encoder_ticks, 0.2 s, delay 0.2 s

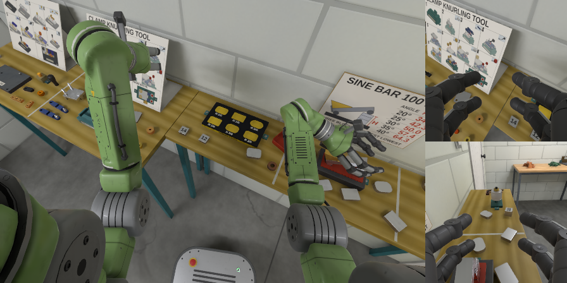R joints -3 -10 68 40 -14 -152 -119, 435 -403 195, -34 -91 -24, -94 35 1, 57, tips 19 -37 147, 18 37 147, -18 36 146, -18 -36 146. L joints 7 -21 84 84 36 -118 132, 574 276 350, 76 16 -63, 21 -98 0, 37, tips 18 26 147, 18 -27 146, -18 -26 147, -18 27 147. Torso joints 770. Base. Camera 102 10 723, 53 8 -84, 14 -99 0
2014,1932,2823,2500,1889,314,699,57,19,-37,147,18,37,147,-18,36,146,-18,-36,146,2132,1807,3005,2999,2461,707,3554,37,18,26,147,18,-27,146,-18,-26,147,-18,27,147,770,0,0,2048

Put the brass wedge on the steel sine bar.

done
